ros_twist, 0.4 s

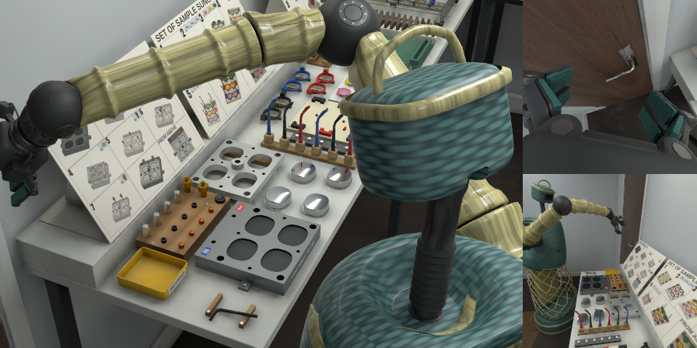R 673 443 385, 42 57 -71, 7 -80 -60, 112. Base. Camera -404 477 1115, 72 -37 -59, -47 -88 -1

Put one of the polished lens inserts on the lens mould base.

twist: {linear: {x: 0.068, y: -0.009, z: 0.037}, angular: {x: 0.48, y: -0.34, z: 0.32}}
gripper: {position: 0.112}
cmd_vel: {linear: {x: 0.000, y: 0.000}, angular: {z: 0.000}}
